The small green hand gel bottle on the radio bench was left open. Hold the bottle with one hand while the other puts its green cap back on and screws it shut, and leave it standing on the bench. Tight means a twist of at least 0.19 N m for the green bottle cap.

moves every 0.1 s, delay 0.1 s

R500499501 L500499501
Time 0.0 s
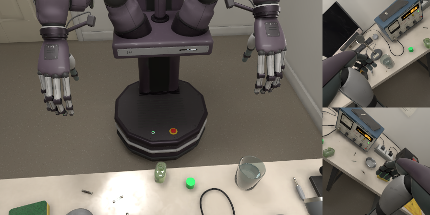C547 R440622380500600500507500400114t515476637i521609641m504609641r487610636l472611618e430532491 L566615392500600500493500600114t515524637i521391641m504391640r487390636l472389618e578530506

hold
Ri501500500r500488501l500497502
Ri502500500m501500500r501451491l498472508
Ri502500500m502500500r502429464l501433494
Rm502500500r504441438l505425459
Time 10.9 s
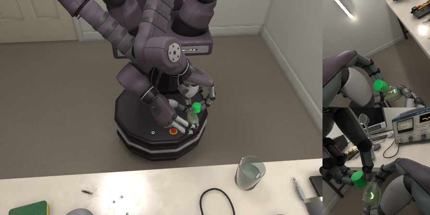C547 R529665392580560511515498401046t515509640i523571641m506571640r490537557l477536552e427569447 L530650393500600499411500454018t515475639i524442640m507441641r491463557l477465552e519556466

hold
R501499501
hold
L500500501
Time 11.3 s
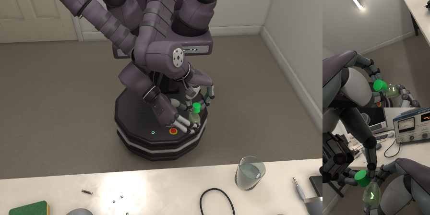C547 R529665392579560511515498401046t515509640i523571641m506571640r490537557l477536552e427569447 L530650393500600500413500452018t515475639i524442640m507441641r491463557l477465552e519556465

L500502501
L499505500
L499509500
L500511501
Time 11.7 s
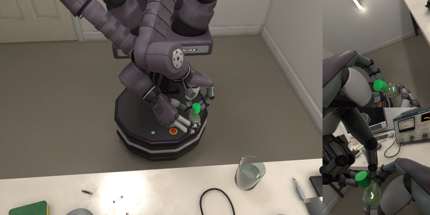C547 R529665392579560511515498401046t515509640i523571641m506571640r490537557l477536552e427569447 L530651393500600500412500452018t515475639i524442640m507441641r491463557l477465552e518557465

L500511501
L501509501
L500508501
L500507501500502500500
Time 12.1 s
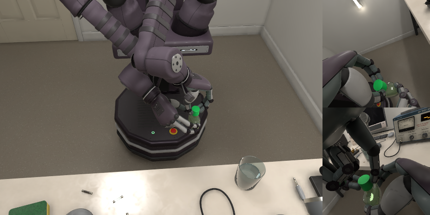C547 R529666392579560511515498401046t513510640i523571641m506571640r490537557l477536552e427569447 L530654393500600500412500452018t515475639i524442640m507441640r491463557l477465552e518559464

L500505501500513500500t503472491e501495504
Rt507531494i498484495 L500504501500528500500
L499503501500545501500
Rt503533493i499482495m500483494 L500501501499558500500
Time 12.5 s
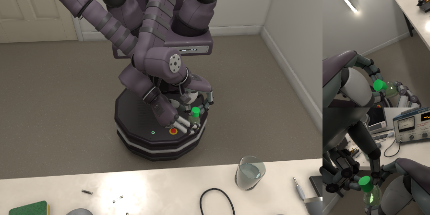C547 R529666392579560511515498401046t515509640i523571641m506571640r490537557l477536552e427569447 L530656393500600500405501470018t515475639i524442640m507441640r491463557l477465552e518554468

L499500501499565500500
L499500502499568500500e517465535
L499500501500567500500
L499501502500565500500
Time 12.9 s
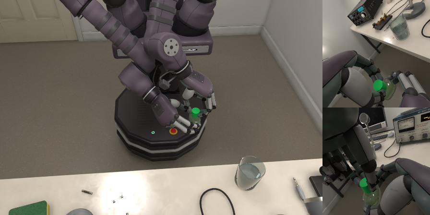C547 R529665392580560511515498401046t515510640i524571641m506571641r490537557l477536552e427569447 L530656392501600500410501544018t515475639i524443640m507441640r491463557l477465552e523542480

L498501503500551501500
L498501504500535501500
L499501503499523501500
Rt502533493m500481494 L499500502499518501500
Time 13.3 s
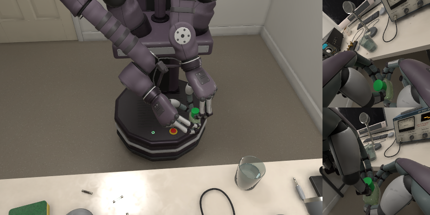C547 R529666392579560511515498401046t515510640i524571641m506571641r490537557l477536552e427569447 L530656393501600500449500586018t515475639i524443640m507441640r491463557l477465552e525538486

L500500502500517501500
L500501502501516501500
L500501502501517501500t504472490i498511495
L500501501500517501500
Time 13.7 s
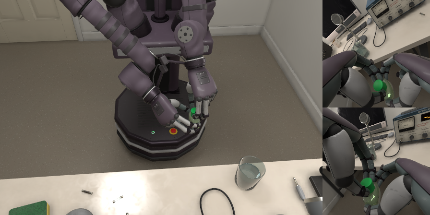C547 R529666393579560511515498401046t514510640i524571641m506571641r490537557l477536552e427569447 L529656393501600500468500595018t515475639i524443640m507441640r491463557l477465552e531536486

L500500501500521501500
L500499501500526501500
L500499501500530501500
L501499501500532502500
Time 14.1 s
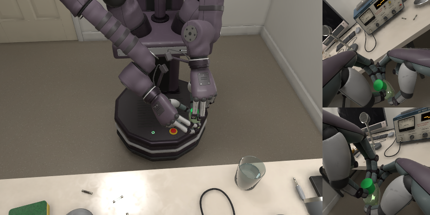C547 R529666393579560511515498401046t514510640i524570641m507571641r490537557l477536552e427569447 L529657394501600500494500600018t516475639i524442640m507441640r491463557l477465552e553535482

L501499501500532502500
L501499500500532502500
L501499500500531501500
L501499500500531501500
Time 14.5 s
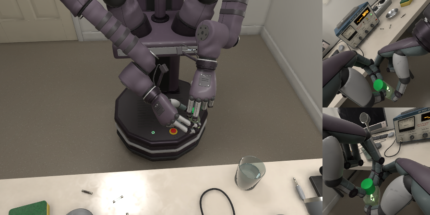C547 R529666393579560511515498401046t513509640i524570641m507571641r490537557l477536552e427569447 L529657394501600500533499595018t516475639i524442640m507441640r491463557l477465552e574541479

L501499500500535501500e545526491
L501500500501546501500e536527487
L501500500501556502500e519524481
L501500500500564502500e497520473
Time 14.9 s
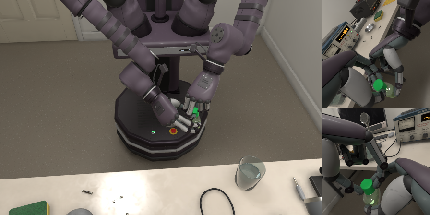C547 R529666393579560511516498401046t513509640i524570641m507571641r490537557l477536552e427569447 L530657394502600501572498569018t516475639i524442640m507441640r491463557l477465552e586549475

L501500500500567502500e477518466
L500500500500568502500e461519460
L500500499501568501500e449522457
L500500499501568501500e440524458
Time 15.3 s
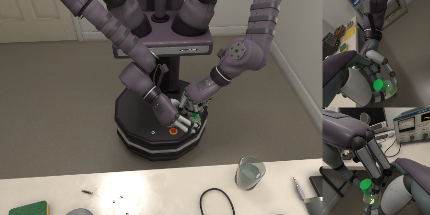C547 R529666392579560511515498401046t513509640i524570641m507571641r490537557l477536552e427569447 L530657394500600499599500487018t516474639i524442640m507441640r491463557l477465552e576554464

L499500499501568500500e434528461
L499500500500568500500e430529467
L499500500500568499500e428529475
L498500500500568499500e427527483
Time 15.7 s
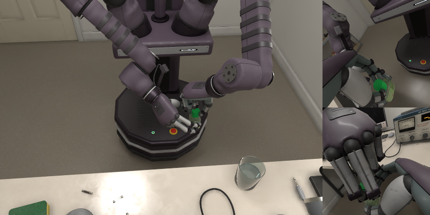C547 R529666392579560511515498401046t513509640i525570641m507571641r490537557l477536552e427569447 L531657393499600499558500419018t517474639i524442640m507441640r491463557l477465552e553563453

L498500500500568499500e426522492
L498501500500569499500t501473492i497512496e419518503
L498501500500569499500e413515515
L498500499500569498500e411514526
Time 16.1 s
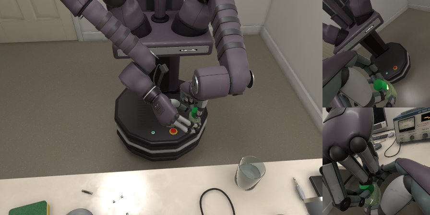C547 R529666392579560511515498401046t513509640i524570641m507571641r490537557l477536552e427569447 L530657393498600499491499400018t517474639i524442640m507441640r491463557l477465552e527568453

L498499499500568498500e415511536
L498499500500566498500e424508543
L499499500500562499500e434506546
L499500500499554499500e446507544
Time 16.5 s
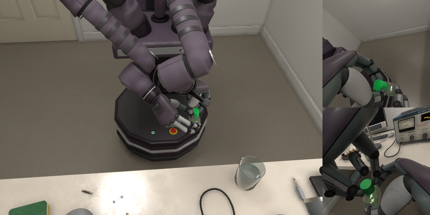C547 R529666392580560511515498401046t513509640i524570641m507571641r490537557l477536552e427569447 L530657393499600501417500444018t518475639i524441640m507442640r491463557l477465552e500570467

L500500500499546499500e457507539
L500500499499538499500t496472491i498513495e466508533
L500500499499532499500t493473491e473507528
L499500499498527500500e480505523
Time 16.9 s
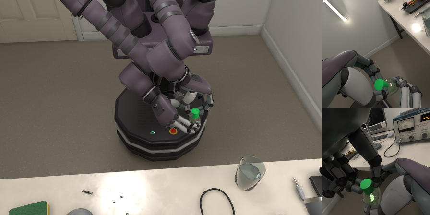C547 R529666392580560511515498401046t515509640i524570641m507571641r490537557l477536552e427569447 L530657394499600501401500485017t523474639i524440640m506443640r491463557l477465552e488572479

L499501499498524500500t490473491i498514495m500513493e485504519
L499500498498520500500e488504516
L499500498499518500500t487473491e490504512
L499500498499515500500
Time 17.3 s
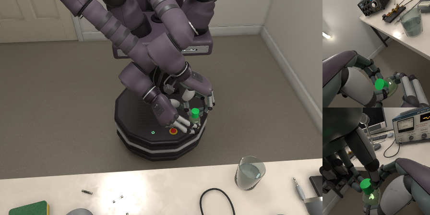C547 R529666392580560510514498401046t516509640i524570641m506571641r490537557l477536552e427569447 L530657394500600501401500511016t524474639i524441640m506444640r491463557l477465552e483573485

L499501498499513500500t486473491m500512494e495500508
hold
Lt484473491
hold
